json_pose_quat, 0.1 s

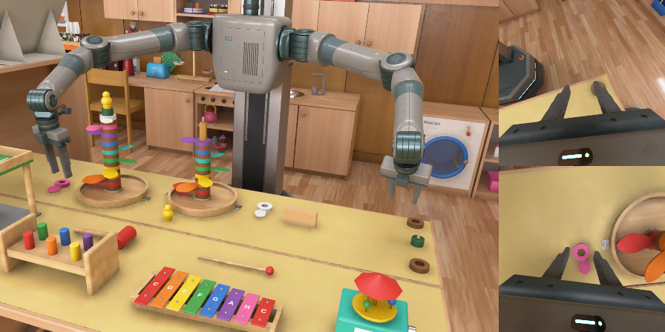R 719 -394 51, -14 2 -99, 14 99 0, 59. L 431 700 94, -60 4 -80, 8 100 -2, 59. Base. Camera 1710 724 639, -86 -36 -37, -40 91 4
{"right": {"position": [0.719, -0.394, 0.051], "rotation": [0.069, -0.069, -0.995, -0.003], "gripper": 0.059}, "left": {"position": [0.431, 0.700, 0.094], "rotation": [0.316, -0.041, -0.948, -0.005], "gripper": 0.059}, "base": [0.000, 0.000, 0.000]}

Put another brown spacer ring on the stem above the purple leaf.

{"right": {"rotation": [0.069, -0.069, -0.995, -0.004]}, "left": {"position": [0.420, 0.747, 0.065], "rotation": [0.322, -0.113, -0.939, -0.038]}}
